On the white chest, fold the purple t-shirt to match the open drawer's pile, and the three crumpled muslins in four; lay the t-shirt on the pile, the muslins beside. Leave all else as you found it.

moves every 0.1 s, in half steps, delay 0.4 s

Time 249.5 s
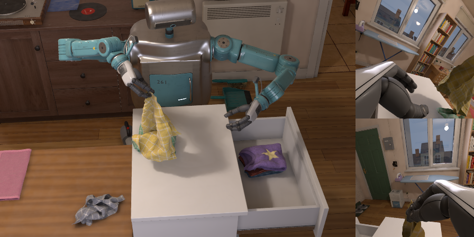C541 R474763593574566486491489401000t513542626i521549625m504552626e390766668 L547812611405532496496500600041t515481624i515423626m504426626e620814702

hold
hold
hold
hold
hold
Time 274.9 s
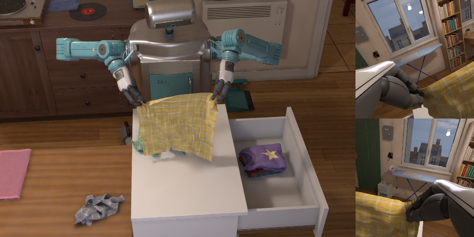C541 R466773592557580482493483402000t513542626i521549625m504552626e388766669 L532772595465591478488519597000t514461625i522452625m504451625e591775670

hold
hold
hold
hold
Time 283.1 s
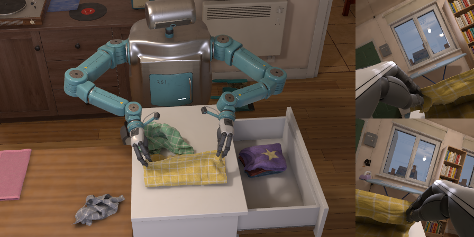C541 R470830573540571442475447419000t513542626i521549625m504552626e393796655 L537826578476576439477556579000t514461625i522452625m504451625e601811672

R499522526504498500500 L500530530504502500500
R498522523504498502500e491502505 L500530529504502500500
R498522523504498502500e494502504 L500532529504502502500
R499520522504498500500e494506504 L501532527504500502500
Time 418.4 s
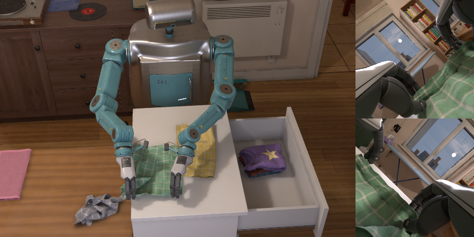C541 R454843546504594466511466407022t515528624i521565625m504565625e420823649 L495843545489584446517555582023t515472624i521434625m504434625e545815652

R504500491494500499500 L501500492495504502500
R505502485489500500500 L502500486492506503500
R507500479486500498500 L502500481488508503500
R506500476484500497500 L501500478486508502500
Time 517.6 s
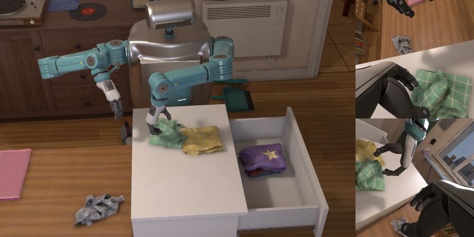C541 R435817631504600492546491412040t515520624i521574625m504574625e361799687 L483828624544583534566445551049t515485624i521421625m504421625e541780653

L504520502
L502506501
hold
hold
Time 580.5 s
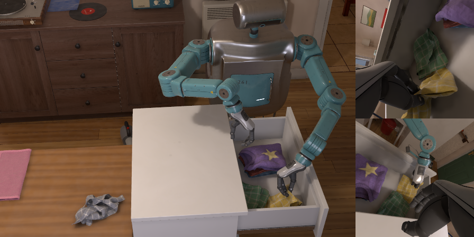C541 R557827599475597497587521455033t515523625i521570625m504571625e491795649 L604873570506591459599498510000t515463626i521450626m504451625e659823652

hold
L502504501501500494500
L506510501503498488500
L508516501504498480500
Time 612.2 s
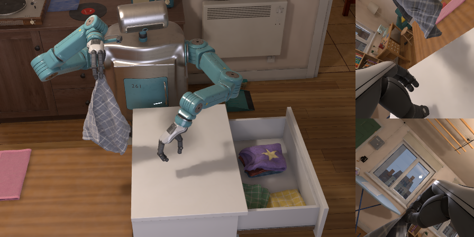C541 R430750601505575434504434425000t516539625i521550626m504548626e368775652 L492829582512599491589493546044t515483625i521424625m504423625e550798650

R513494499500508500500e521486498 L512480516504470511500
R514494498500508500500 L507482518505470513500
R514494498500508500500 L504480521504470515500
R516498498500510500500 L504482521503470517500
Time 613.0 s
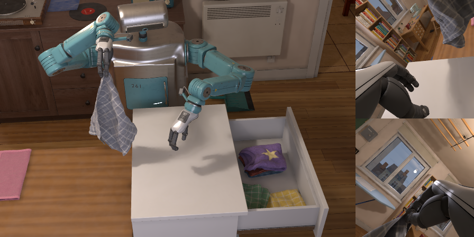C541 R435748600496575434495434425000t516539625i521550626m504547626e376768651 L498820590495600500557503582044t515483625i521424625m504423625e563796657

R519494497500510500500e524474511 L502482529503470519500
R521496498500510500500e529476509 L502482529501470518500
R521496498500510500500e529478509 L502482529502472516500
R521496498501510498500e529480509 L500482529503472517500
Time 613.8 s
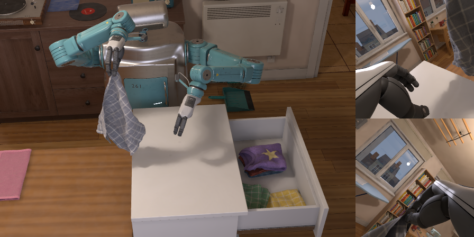C541 R442746600487576436485435426000t516539625i521550626m504547626e388760653 L498813601472596495519510598044t515483625i521424625m504423625e574794666

R521498498500512500500e536482512 L500490524497472516500
R523498497503512499500e540484513 L497490523495472517500
R521498496503514499500e544484515 L490490522490474517500
R519498496500514500500e544486515 L486492522487474518500
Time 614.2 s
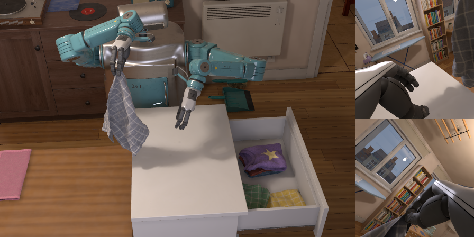C541 R447746599482576438479436427000t516539625i521550626m504547626e394756655 L498809607461591489497510599044t515483625i521424625m504423625e577793670

R521496498500514500500e544488515 L481492522488474517500
R521498498501514498500e548490515 L475494522488474517500
R521498498501514498500e549490517 L471494520488474517500
R521500496502514501500e551496518 L470496519487474518500
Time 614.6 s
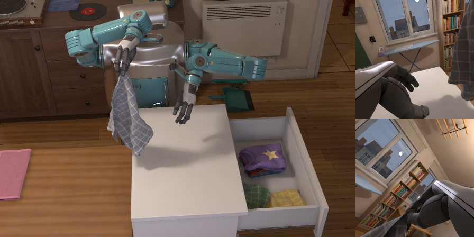C541 R451745598476577441470437428000t516539625i521550626m504547626e403752658 L497807611452584474473514595044t515483625i521423625m504423625e578793672

R523498497502514501500e555498518 L469494517487472518500
R523498497501514498500 L466496518488472517500
R521498498501514498500 L464496517488474517500
R516498498500512500500 L468498512490480513500
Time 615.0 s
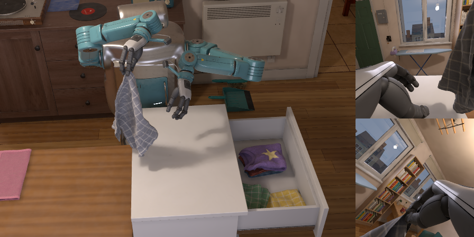C541 R455745598471578444463437431000t516539625i521550626m504547626e412750661 L492805615449576460456517588044t515483625i521423625m504423625e575793668

R512498499500508500500 L479500508493486510500
R507500499 L489500504496492505500
hold
hold
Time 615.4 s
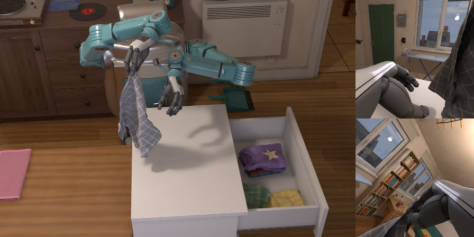C541 R460745598466579449455439435000t516539625i521550626m504547626e424751665 L484803618450564442436518575044t515483625i521423625m504423625e564791659

L500500500
hold
hold
hold
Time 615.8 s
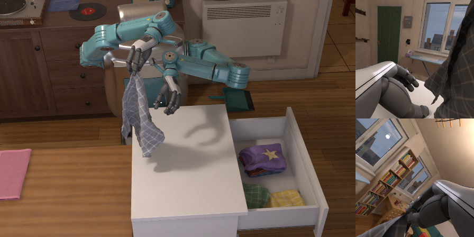C541 R461745598464579450454439436000t516539625i521550626m504547626e429752666 L482803619451561437432518571044t515483625i521423625m504423625e558791655

hold
hold
hold
hold
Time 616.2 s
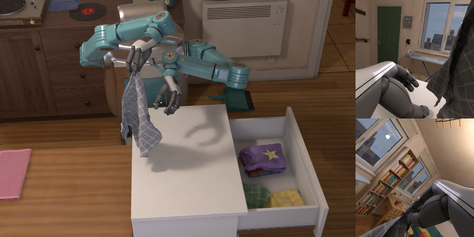C541 R461745597464579450454439436000t516539625i521550626m504547626e429752666 L482803619451561438432518571044t515483625i521423625m504423625e558791655

hold
hold
hold
hold
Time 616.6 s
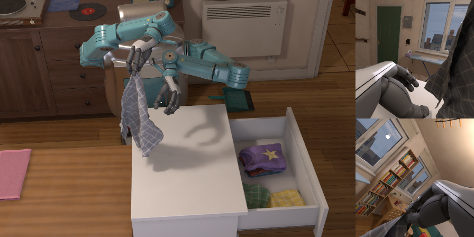C541 R461745597464579450454439436000t516539625i521550626m504547626e429752666 L482803619451561438432518571044t515483625i521423625m504423625e558791655

hold
hold
hold
hold
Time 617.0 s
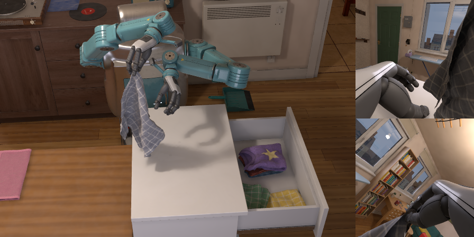C541 R461745597464579450454439436000t516539625i521550626m504547626e429752666 L482803619451561438432518571044t515483625i521423625m504423625e558791655

hold
hold
hold
hold
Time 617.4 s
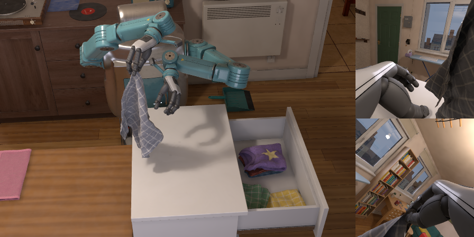C541 R461745597464579450454439436000t516539625i521550626m504547626e429752666 L482803619451561438432518571044t515483625i521423625m504423625e558791655

hold
L497500497500498500500
L492502492502496501500
L486502487501492503500
L483504484501490503500
L482504481502490501500
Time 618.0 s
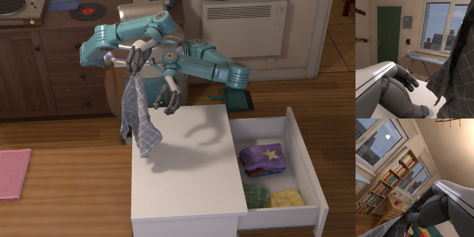C541 R461745597464579450454439436000t516539625i521550626m504547626e429752666 L482803619451561438432518571044t515483625i521423625m504423625e558791655

L484504482502492501500
L484504482501490503500
L484504482501490503500
L485502485502492501500
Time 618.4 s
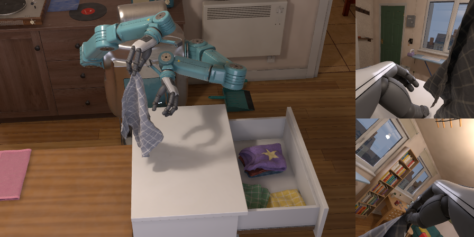C541 R461745597464579450454439436000t516539625i521550626m504547626e429752666 L480804616453561436428516568044t515483625i521423625m504423625e554791652

L490500489
L495500496499498502500
hold
L500500500500500500500
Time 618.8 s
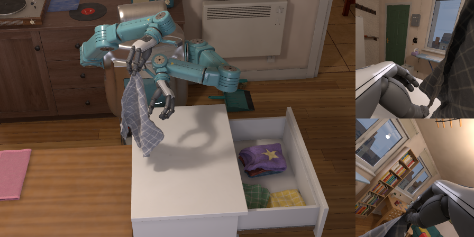C541 R461745597464579450454439436000t516539625i521550626m504547626e429752666 L477805613457561434424515563044t515483625i521423625m504423625e547791649

hold
hold
L500500500
hold
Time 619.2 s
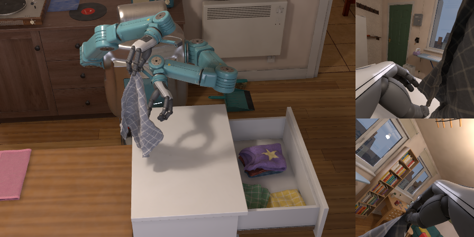C541 R461745597464579450454439436000t516539625i521550626m504547626e429752666 L475805611458561433422514561044t515483625i521423625m504423625e545791649

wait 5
L499504497t500494500i500505500m500505500
L497508492e500498500
L494514489t500494500i500505500m500505500
L493516486t500499500i500501500m500501500
L493518486t500495499i500503500m500502500
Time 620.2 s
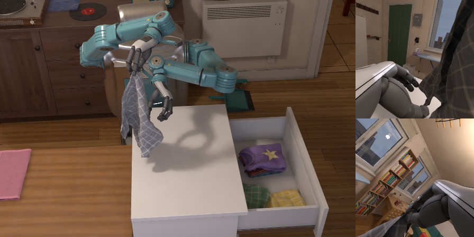C541 R461745597464579450454439436000t516539625i521550626m504547626e429752666 L475805611458561433422514561044t515483625i521423625m504423625e545791649

L491518485t500499500i500502500m500502500
L490518487t500498500m500501500
L489516486t500494499i500504499m500502499
L489516486t500501500i500501500m500501500
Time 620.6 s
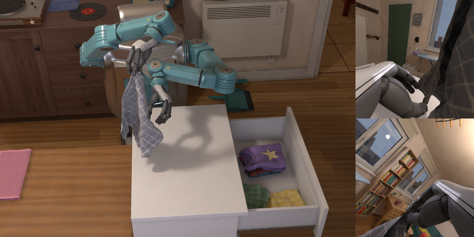C541 R461745597464579450454439436000t516539625i521550626m504547626e429752666 L474808608458561433422514561033t515477625i521429625m504428625e545792648

L488516488i500499500
L489514491
L492510494
L495504496
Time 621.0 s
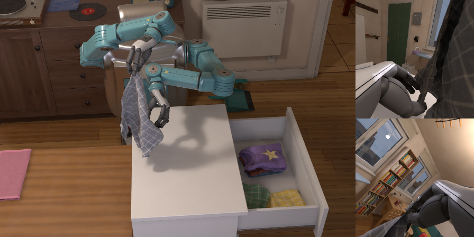C541 R461745597464579450454439436000t516539625i521550626m504547626e429752666 L472811605458561433422514561026t515472624i521432625m504430625e543794647

hold
L500500500
hold
hold
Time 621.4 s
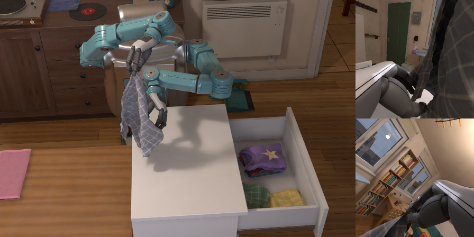C541 R461745597464579450454439436000t516539625i521550626m504547626e429752666 L470814604458561433422514561030t515475624i521431625m504430625e541796647

hold
hold
hold
hold
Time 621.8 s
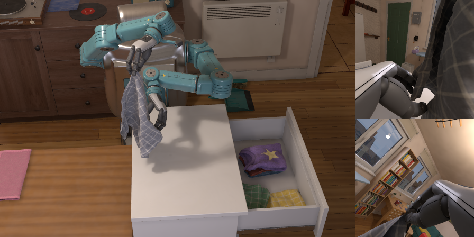C541 R461745597464579450454439436000t516539625i521550626m504547626e429752666 L470814604458561433422514561030t515476624i521430625m504430625e541796647

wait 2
Lt500495500i500504500m500505500
L503500499
L503500497i500504500m500505500
L503500497t500496500i500504500m500505500
L503498499t500496500i500504500m500505500
L503498499i500504500m500505500
L503500499t500496500i500504500m500505500
L503500499t500496500i500504500m500505500
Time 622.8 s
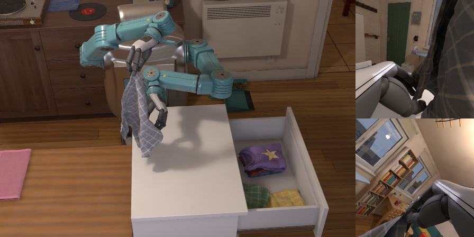C541 R461745597464579450454439436000t516539625i521550626m504547626e429752666 L470814603458561433422514561021t515471624i521435625m504436625e541796647

L503500499t500496500i500504500m500505500
L503500499t500496500i500505500m500505500
L503500499t500496500i500505500m500505500
Lt500496500i500505500m500506500
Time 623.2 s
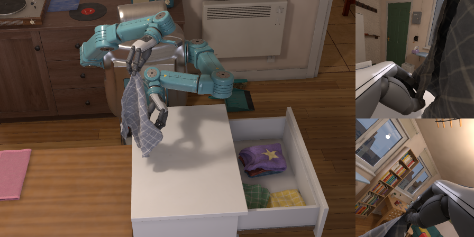C541 R461745597464579450454439436000t516539625i521550626m504547626e429752666 L471814603458561433422514561012t515467624i521439625m504441625e542796647

Lt500496500i500505500m500506500
Lt500495500i500505500
Lt500494500i500506499
Lt500493499i500506498
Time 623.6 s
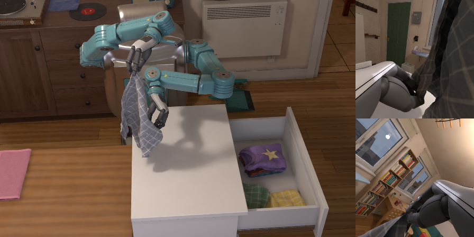C541 R461745597464579450454439436000t516539625i521550626m504547626e429752666 L471814603458561433422514561000t515462624i521445625m504448626e543796647

Lt500495498i500505498m500503498
Lt500491497i499507498m501504498
Lt500490496i499508497
Lm501504498
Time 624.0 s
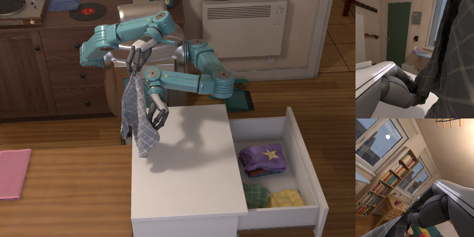C541 R461745597464579450454439436000t516539625i521550626m504547626e429752666 L471814603458561433422514561000t515461626i522448626m504451627e543796647

hold
hold
hold
hold
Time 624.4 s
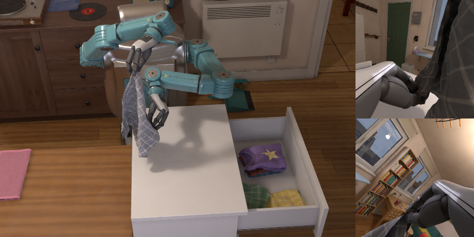C541 R461745597464579450454439436000t516539625i521550626m504547626e429752666 L471814603458561433422514561000t515461625i522449626m504452626e543796647

hold
hold
L502498501
R500500500500498500500 L511496500501502498500e513488506
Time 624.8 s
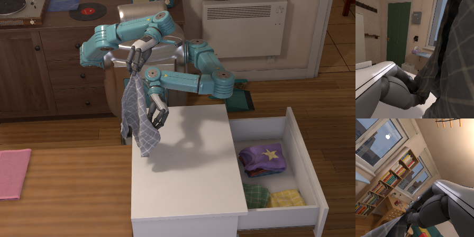C541 R461745597464579450454439436000t516539625i521550626m504547626e429752666 L471814603458561433422514561000t515461625i522449626m504453626e543796647

R497500501500496500500 L524490500502504495500
R496498500500492500500 L538484499504508491500
R495500498498490499500 L547478499506510487500
R491500496499490497500 L551474499506512487500
R491500496501490498500e468488499 L550472496506510487500
R494500495501488498500e469486501 L548470495505510485500
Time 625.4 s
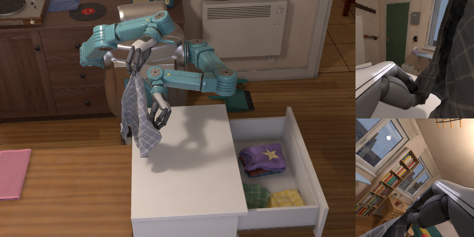C541 R460745598465579449455439435000t516539625i521550626m504547626e428752666 L475812603458563434424515563000t515461625i522449626m504453626e545794648

R491500496498488499500e468488499 L545468496505512485500
R489500495499490497500e467494496 L542470495506512487500
R490500493499490497500 L541468492506510487500
R492500492501488498500 L539466491505510485500
